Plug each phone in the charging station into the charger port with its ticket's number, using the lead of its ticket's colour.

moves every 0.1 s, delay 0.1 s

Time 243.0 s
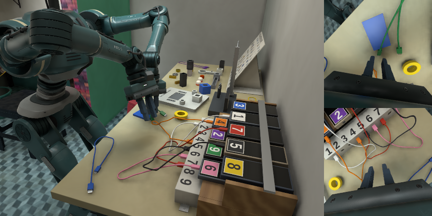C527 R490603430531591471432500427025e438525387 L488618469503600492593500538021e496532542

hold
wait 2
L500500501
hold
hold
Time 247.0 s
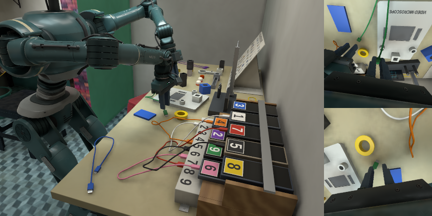C527 R503615479508599507443510418025e458542416 L514596505525594476569500572011e482525589

L500500500500499500500
hold
hold
R501501500500504501500 L506500498
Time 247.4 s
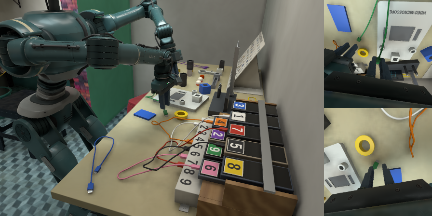C527 R503615479508599507443510418025e458542416 L514596505525594476568500573011e482525588

R501502500500508502500 L511500497
R501504501500512503500 L511500496
R501505502501514503500 L509500497
R501505502501515503500e502501506
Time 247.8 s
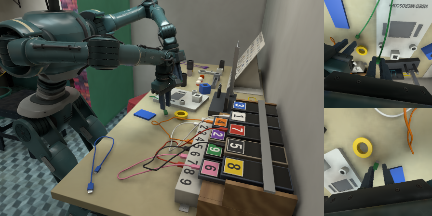C527 R504616479506600506432509427025e458543417 L518596503525594476569500573011e483525587

R501504502500516504500
R501504502500517504500 L500500500
R500505502500517504500
R501505502500516504500
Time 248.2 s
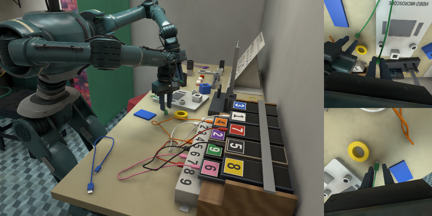C527 R504618480502600506416505446025e459544419 L519596503525594476568500573011e483526586

R500505503501516503500
R500506503501514503500
R500508504500511503500
R499509505500507502500
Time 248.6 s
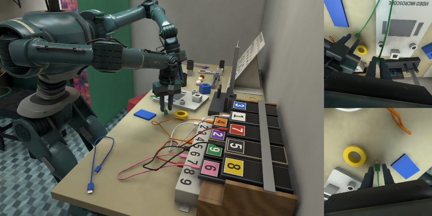C527 R504620481499600507407501464025e459547421 L519596503525594476568500573011e483526586

R499509505
R499508504
R499505503
R500502501
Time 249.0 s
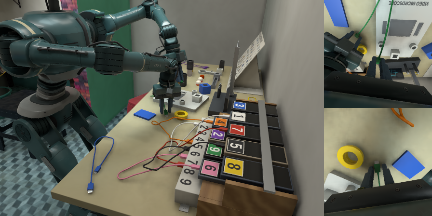C527 R504625483497600507405499470025e460549424 L519596503525594476568500573011e483526586

hold
R500500500
R500500500500500500475
hold
hold
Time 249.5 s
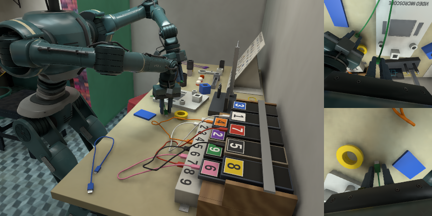C527 R504625483497600507405500470023e460550424 L519596503525594476568500573011e483526586

hold
hold
hold
R499494500e500493499 L501499500
R498487500500499499500e500489497 L502496499
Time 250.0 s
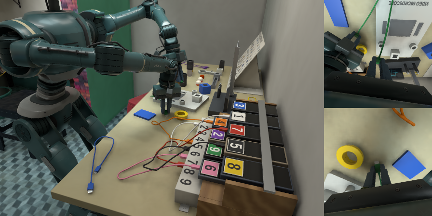C527 R504625483497600507405500470015e460550424 L519596503525594476568500573011e483526586

R495479499498497499500e499483497 L503490497500499500500
R490472497497493499500 L504485495500497500500
R484469492495489499500 L505485494500493500500
R480470488494485498500 L505487493500489499500
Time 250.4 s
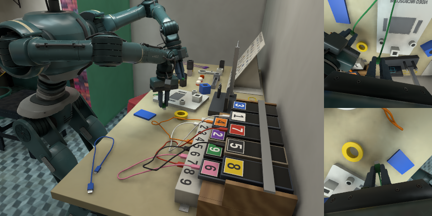C527 R501614482499600504407500463015e459543422 L520591502526594477566500575011e483524585

R479473482494484497500 L503489491500487499500e503487487
R480475477494484496500 L502489489499487499500e503486485
R486477471494484496500 L501490487499487499500
R492480467494483496500 L500491486500487499500
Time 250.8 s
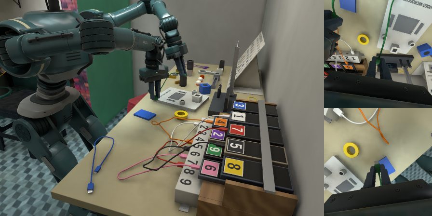C527 R493604475504600496417501444015e456532414 L522587498530594481553500585011e485519579

R498483464495483496500 L499492484500487499500
R502485463495484496500 L497493482499487499500
R506488462495484496500 L496494480499487499500
R509490462495484495500e481491475 L495495478500487499500
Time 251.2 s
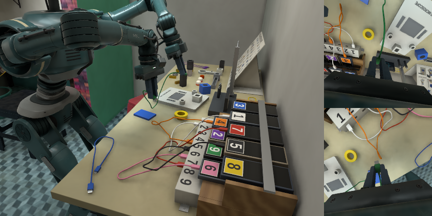C527 R491595458513599490436500423015e449526402 L521583490535593488532500595011e487515570

R511492462496484494500 L494498475500487499500
R512494463496484494500 L492500472499488499500
R513496463497484494500 L490502468499489498500
R514496463497483493500 L489505465500490498500e500495457
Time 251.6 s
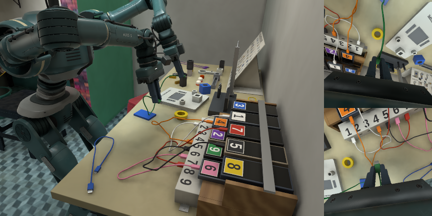C527 R496592442524596488457500410015e440524391 L518582479538592495514500599011e488512557

R514498464498483493500 L489508465500493498500e499498458
R515499465498484494500 L490510467e499503464
R514500467498485494500 L491511470499499499500
R512500472499487494500 L491510474499501499500
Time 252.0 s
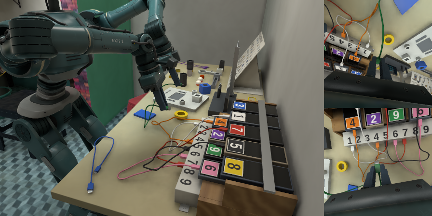C527 R502591426536593493480500402015e431527380 L513586464541591498505500600011e488512539

R509501479500490496500 L493508480
R506501486499493497500 L496507486500501499500
R503500493 L498504493
R501500498500499499500
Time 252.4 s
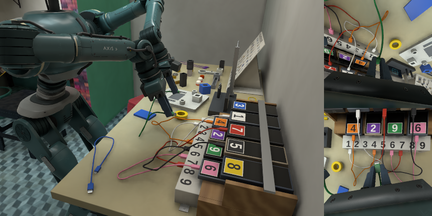C527 R505592418542591497494499400015e424530375 L511589456542591497506500600011e488514530

L500500501
hold
hold
hold
B502498495
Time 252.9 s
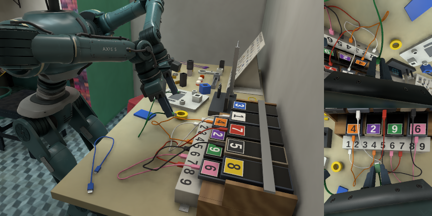C527 R505592417542590497494500400015e424530374 L511589456542591497506500600011e488514529

B507493482
B514487465
B519482450
B522479441
